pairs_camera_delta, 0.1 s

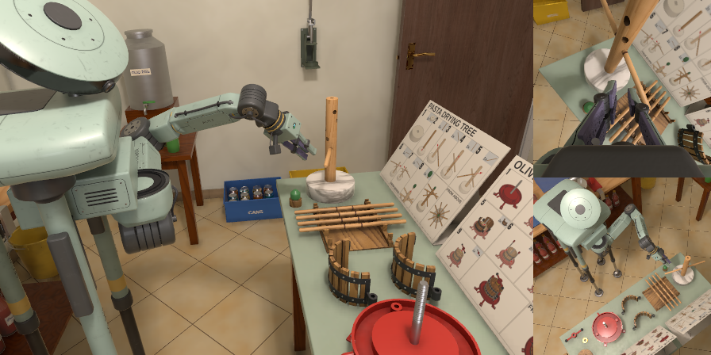R 120 -79 1153, 64 46 62, 73 -9 -68, 18. Base. Camera 648, -5 -89 -45

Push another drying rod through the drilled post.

position x=-7 y=+20 z=-2 rotation rx=+3.4 ry=+6.4 rz=+6.3 | base forward=+0 left=+0 turn_left=+0.0
